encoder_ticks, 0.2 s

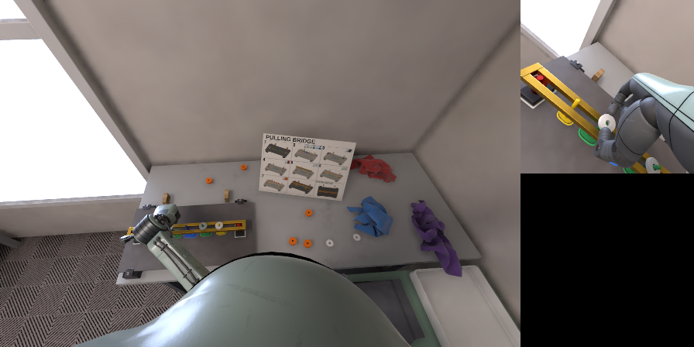R joints -60 8 98 -21 -77 39, 392 438 115, -4 1 -100, 93 36 -4, 14, tips 22 33 129, 24 78 130, 8 53 78, -13 51 70. Torso joints 836. Base. Head 10 53. Camera 103 13 948, 60 10 -80, 17 -98 0
1363,2135,3165,1812,1166,2490,14,22,33,129,24,78,130,8,53,78,-13,51,70,836,0,0,2048,2162,2648

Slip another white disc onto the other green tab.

1363,2132,3147,1810,1187,2499,10,22,35,127,24,75,129,8,53,78,-13,51,69,836,0,0,2048,2160,2648
